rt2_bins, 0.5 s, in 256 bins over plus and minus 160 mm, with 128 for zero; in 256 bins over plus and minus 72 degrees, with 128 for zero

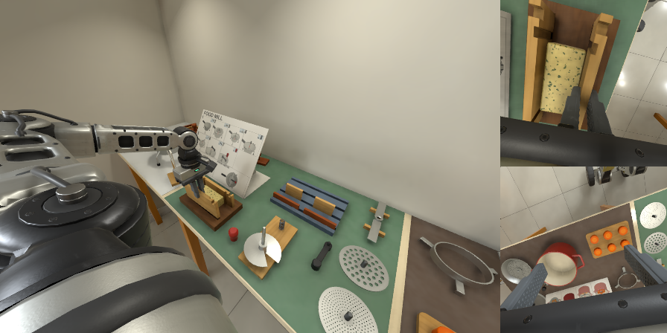R 282 -321 432, 0 0 -100, 0 100 0, 110. L 261 517 90, 1 -6 -100, -99 -13 0, 11. Base. Head 48 34. Camera 100 66 504, 55 62 -56, 74 -67 0

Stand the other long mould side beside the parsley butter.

0 128 128 128 128 128 128 0 128 128 120 132 129 128 255 128 128 128 128 128
